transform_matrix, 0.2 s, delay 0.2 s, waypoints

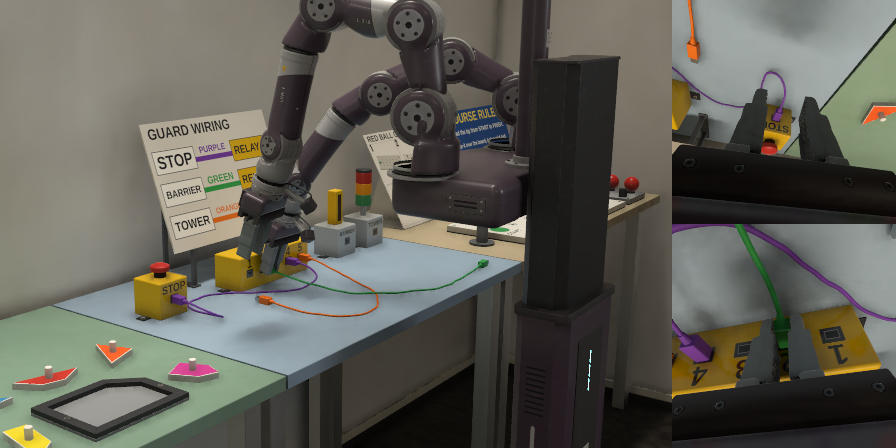R 555 38 48, 33 1 -94, 1 100 1, 15. L 393 288 168, 32 5 -95, -15 99 1, 34. Base. Camera -801 1647 640, 57 -79 -23, -81 -59 1
right matrix: -0.943 0.009 0.332 0.555 0.012 1.000 0.006 0.038 -0.332 0.009 -0.943 0.048; gripper: 0.015
left matrix: -0.937 -0.149 0.316 0.393 -0.139 0.989 0.053 0.288 -0.320 0.006 -0.947 0.168; gripper: 0.034
base: 0.000 0.000 0.000

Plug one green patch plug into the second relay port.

right matrix: -0.942 0.023 0.334 0.553 0.024 1.000 -0.002 0.038 -0.334 0.006 -0.943 0.048; gripper: 0.030
left matrix: -0.937 -0.149 0.317 0.393 -0.139 0.989 0.054 0.288 -0.321 0.007 -0.947 0.168
